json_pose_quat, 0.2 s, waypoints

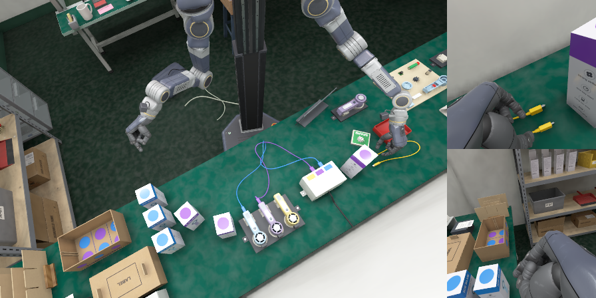R 419 -524 306, 71 -3 -71, -6 -100 -1, 0, tips 21 44 80, 17 46 124, 7 44 74, -10 40 66, -22 39 60. L 490 503 59, 10 -33 -94, -95 -31 0, 12, tips 16 -28 124, 15 -66 126, 6 -44 75, -10 -40 66, -22 -39 59. Base. Camera 873 -147 1111, -44 -5 -90, 12 99 -12
{"right": {"position": [0.419, -0.524, 0.306], "rotation": [0.007, 0.923, -0.028, 0.383], "gripper": 0.000, "thumb": [0.021, 0.044, 0.080], "index": [0.017, 0.046, 0.124], "middle": [0.007, 0.044, 0.074], "ring": [-0.010, 0.040, 0.066], "little": [-0.022, 0.039, 0.060]}, "left": {"position": [0.490, 0.503, 0.059], "rotation": [0.104, 0.796, -0.580, 0.140], "gripper": 0.012, "thumb": [0.016, -0.028, 0.124], "index": [0.015, -0.066, 0.126], "middle": [0.006, -0.044, 0.075], "ring": [-0.010, -0.040, 0.066], "little": [-0.022, -0.039, 0.059]}, "base": [0.000, 0.000, 0.000]}

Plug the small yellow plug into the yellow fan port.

{"right": {"rotation": [0.006, 0.924, -0.028, 0.382], "index": [0.017, 0.048, 0.125], "ring": [-0.010, 0.040, 0.067], "little": [-0.023, 0.039, 0.060]}, "left": {"position": [0.493, 0.493, 0.044], "rotation": [0.104, 0.795, -0.581, 0.140], "gripper": 0.011, "ring": [-0.010, -0.040, 0.065], "little": [-0.021, -0.039, 0.059]}}
